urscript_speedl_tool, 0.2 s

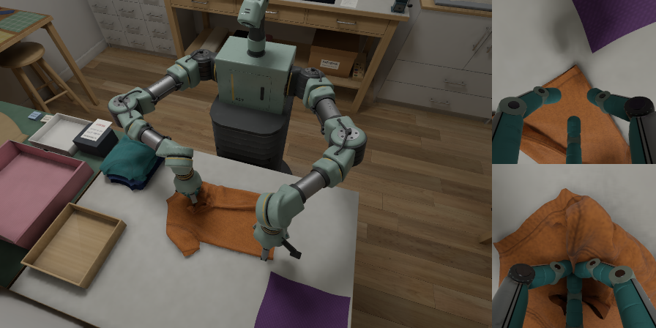R -201 840 462, 0 100 0, 99 0 -12, 0, tips 0 -10 143, 6 4 141, -5 3 140. L 66 778 260, 0 100 0, -29 0 -96, 37, tips 0 27 147, 23 -13 147, -23 -13 147. Base. Camera 863, 0 81 59, 100 0 0

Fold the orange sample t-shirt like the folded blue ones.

speedl(in_tool([0.000, 0.000, 0.000, 0.00, 0.00, 0.00]), a=5) # right
rq_move(217) # right
set_thumb([0.000, 0.006, -0.002]) # right
set_index([-0.005, -0.005, -0.006]) # right
set_middle([0.005, -0.006, -0.007]) # right
speedl(in_tool([0.000, 0.000, 0.000, 0.00, 0.00, 0.00]), a=5) # left
rq_move(188) # left
set_thumb([0.000, 0.000, 0.000]) # left
set_index([0.000, 0.000, 0.000]) # left
set_middle([0.000, 0.000, 0.000]) # left
set_base([0.000, 0.000, 0.00])
